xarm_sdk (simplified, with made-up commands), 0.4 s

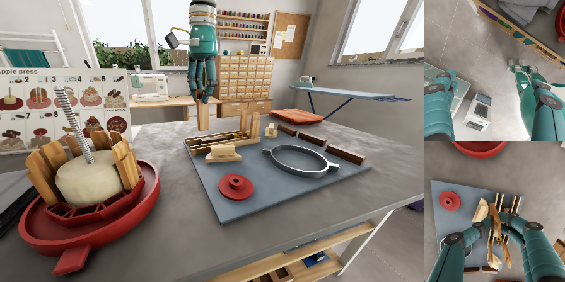R 483 -307 1012, 6 -1 -100, 99 -15 6, 8, tips 0 -13 145, 12 13 147, -12 12 146. L 275 392 1181, 0 0 -100, 0 -100 0, 126, tips 0 75 145, 12 -74 147, -12 -74 147. Base. Head -42 26. Camera 176 -62 1070, 67 -61 -44, -67 -74 0
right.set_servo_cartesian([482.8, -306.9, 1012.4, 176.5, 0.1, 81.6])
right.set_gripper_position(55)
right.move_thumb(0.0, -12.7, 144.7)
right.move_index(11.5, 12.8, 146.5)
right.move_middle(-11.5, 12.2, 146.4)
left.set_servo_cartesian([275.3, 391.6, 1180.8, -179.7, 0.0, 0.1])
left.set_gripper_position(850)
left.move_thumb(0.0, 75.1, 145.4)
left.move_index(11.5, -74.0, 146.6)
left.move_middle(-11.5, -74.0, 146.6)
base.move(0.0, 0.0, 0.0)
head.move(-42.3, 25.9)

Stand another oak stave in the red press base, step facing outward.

right.set_servo_cartesian([462.5, -200.6, 1042.6, 176.9, -0.2, 90.5])
right.set_gripper_position(0)
right.move_thumb(0.0, 6.4, 134.8)
right.move_index(11.5, -2.2, 139.9)
right.move_middle(-11.5, -3.8, 139.1)
left.set_servo_cartesian([275.3, 391.6, 1180.8, -179.8, -0.1, 0.1])
base.move(0.0, 0.1, 0.0)
head.move(-42.2, 25.9)
